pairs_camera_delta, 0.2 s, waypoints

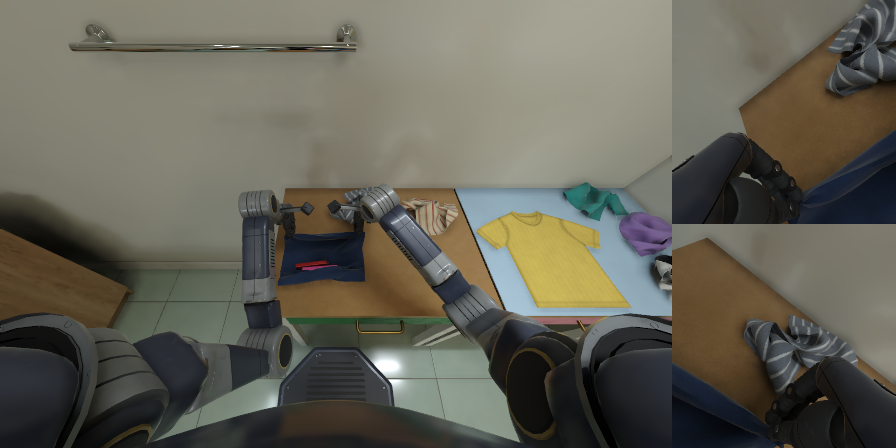R 75 18 727, -3 70 71, 0 -71 70, 0, tips 15 39 126, 25 49 125, 7 51 127, -10 43 56, -22 42 51. L -148 23 721, 3 70 71, 0 71 -70, 0, tips 15 -39 126, 24 -48 125, 7 -50 127, -10 -43 56, -22 -42 51. Base. Head 0 54. Camera 1447, 0 -58 -82

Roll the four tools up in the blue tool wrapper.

R: position x=+0 y=-2 z=+16 rotation rx=-1.1 ry=-0.3 rz=-0.4 grip=+1 thumb thumb_x=+1 thumb_y=+16 thumb_z=-5 index index_x=-3 index_y=-6 index_z=-2 middle middle_x=-1 middle_y=-7 middle_z=-4 ring ring_x=+0 ring_y=+0 ring_z=+0 little little_x=+1 little_y=-1 little_z=+1 | L: position x=+1 y=-1 z=+16 rotation rx=-1.1 ry=+0.0 rz=+0.0 thumb thumb_x=+1 thumb_y=-13 thumb_z=-4 index index_x=-2 index_y=+5 index_z=-2 middle middle_x=-1 middle_y=+7 middle_z=-4 ring ring_x=+0 ring_y=+0 ring_z=+0 little little_x=+1 little_y=+1 little_z=+1 | base forward=+0 left=+0 turn_left=+0.0 | head pan=-0.1 tilt=+0.0
